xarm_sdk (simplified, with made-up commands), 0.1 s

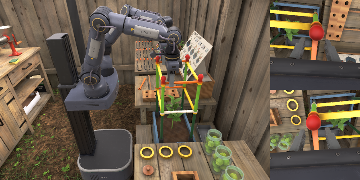R 490 -346 1121, 0 1 -100, -1 100 1, 45. L 489 -86 1120, 0 0 -100, 0 100 0, 45. Base. Camera 342 -1110 1561, -3 85 -53, 100 0 -6
right.set_servo_cartesian([490.1, -346.5, 1120.7, 179.7, -0.1, -179.6])
right.set_gripper_position(351)
left.set_servo_cartesian([489.4, -86.2, 1120.1, 179.7, 0.0, -179.9])
left.set_gripper_position(347)
base.move(0.0, 0.0, 0.0)

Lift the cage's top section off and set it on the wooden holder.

right.set_servo_cartesian([489.3, -346.4, 1112.6, 179.7, -0.1, -179.6])
left.set_servo_cartesian([488.7, -86.1, 1112.4, 179.9, 0.1, -179.9])
base.move(0.1, 0.2, 0.0)
